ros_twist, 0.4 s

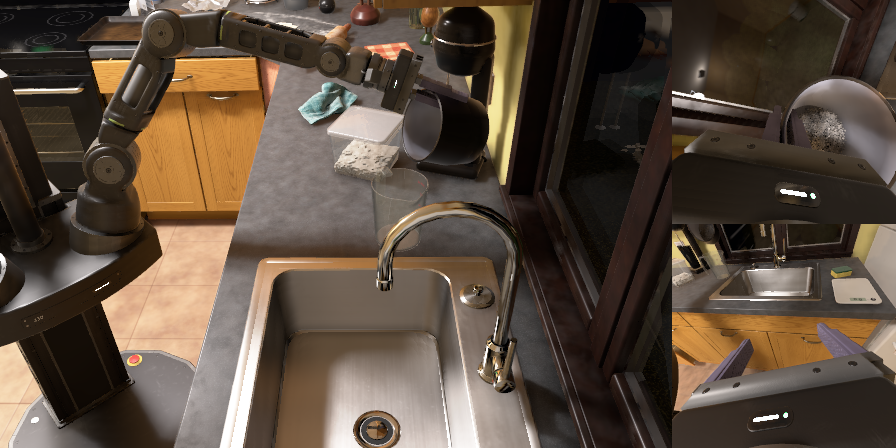R 494 -289 1077, 46 76 -46, 88 -47 10, 110. L 600 704 1228, 80 53 -29, -18 -25 -95, 12. Camera 1251 -193 1758, -60 52 -60, 67 74 -4

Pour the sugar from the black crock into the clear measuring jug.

right_twist: {linear: {x: 0.000, y: 0.001, z: 0.001}, angular: {x: 0.00, y: 0.00, z: 0.00}}
right_gripper: {position: 0.110}
left_twist: {linear: {x: 0.016, y: -0.064, z: -0.026}, angular: {x: 0.55, y: -0.13, z: -0.21}}
left_gripper: {position: 0.000}
